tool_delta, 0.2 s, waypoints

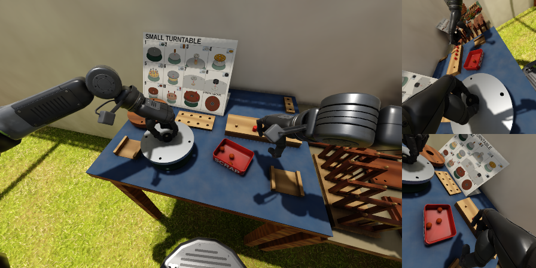R 187 362 268, 0 100 1, -20 -1 98, 29, tips 16 17 107, 16 77 107, 6 44 74, -10 40 66, -22 39 60. L -122 374 316, 0 100 0, -99 0 -13, 10, tips 23 -31 123, 15 -69 124, 6 -43 64, -10 -41 57, -21 -41 52. Base. Head 6 40. Camera 465, -1 76 65, 100 1 0

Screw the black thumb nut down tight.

R499499500500501501499t500499500i500500500m500500499r500501499l500500500 L501498499500500526490t496457476i510548472m500499499r499498499l500500500 B500500500
